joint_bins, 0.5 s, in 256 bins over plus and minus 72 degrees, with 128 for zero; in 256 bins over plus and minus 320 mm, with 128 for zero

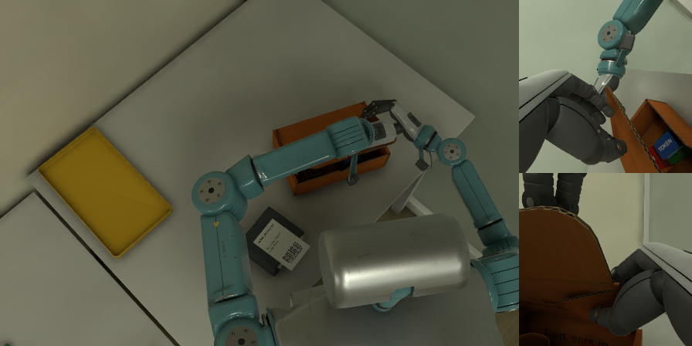R joints 21 31 -8 99 101 -31 -26, 579 -182 902, 36 81 -46, 78 0 62, 4, tips 13 30 123, 21 46 123, 2 52 125. L joints 92 1 -73 92 60 -70 -3, 490 -148 980, 38 4 -93, -9 100 0, 34, tips 15 -22 124, 21 -71 125, 4 -72 126. Torso joints 234. Base. Camera -43 236 2180, 39 -9 -92, -25 -97 -1

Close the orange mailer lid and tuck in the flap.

128 128 128 128 128 128 128 1 128 128 128 128 128 128 128 128 128 122 124 122 130 118 131 135 90 128 128 128 128 128 128 128 128 128 128 128 128 128
